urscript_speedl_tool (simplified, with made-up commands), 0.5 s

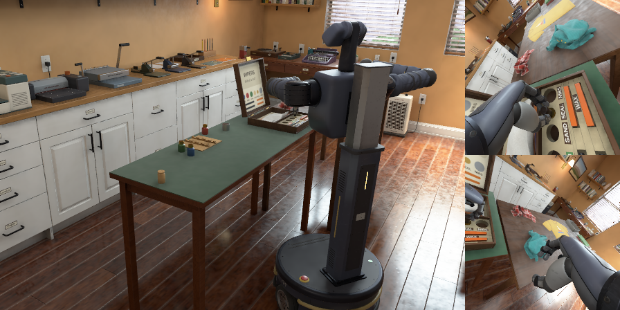R 681 527 2388, -4 98 17, -23 -18 96, 39, tips 15 20 124, 24 74 126, 7 74 125, -10 40 66, -21 39 59. L 395 667 2430, 0 100 0, -20 0 -98, 13, tips 14 -31 124, 24 -59 126, 6 -59 125, -10 -43 56, -22 -42 51. Base. Camera 1510, 1 37 93, 100 -3 0

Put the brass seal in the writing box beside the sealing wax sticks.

right: speedl(in_tool([0.000, 0.000, 0.000, 0.00, 0.00, 0.00]), a=5)
right: rq_move(151)
right: set_thumb([0.000, 0.000, 0.000])
right: set_index([0.000, 0.000, 0.000])
right: set_middle([0.000, 0.000, 0.000])
right: set_ring([0.000, 0.000, 0.000])
right: set_little([0.000, 0.000, 0.000])
left: speedl(in_tool([0.000, -0.001, 0.006, 0.00, 0.00, 0.00]), a=5)
left: rq_move(255)
left: set_thumb([-0.002, 0.014, 0.004])
left: set_index([0.004, -0.012, 0.003])
left: set_middle([0.000, -0.004, 0.000])
left: set_ring([0.000, 0.000, 0.000])
left: set_little([0.000, 0.000, 0.000])
set_base([0.000, 0.000, 0.000])
